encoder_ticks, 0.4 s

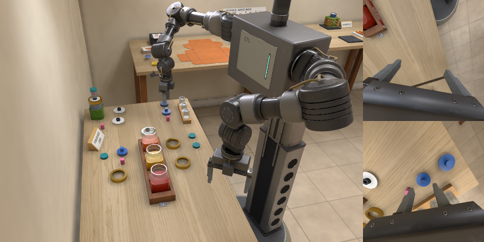R joints 84 79 -122 120 -56 -19 -14, 304 -484 952, 1 0 -100, -66 -75 -1, 46. L joints 112 44 -128 125 -63 1 -151, 430 311 1093, 0 0 -100, -68 73 0, 110. Torso joints 905. Base. Camera 889 882 1832, -37 -74 -57, -90 44 1
3003,2950,664,3411,1407,1835,1891,46,3323,2545,597,3469,1328,2060,332,110,905,0,0,2048

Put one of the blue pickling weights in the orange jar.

2928,2910,648,3356,1501,1816,1836,46,3324,2545,597,3469,1328,2059,333,110,905,0,0,2048
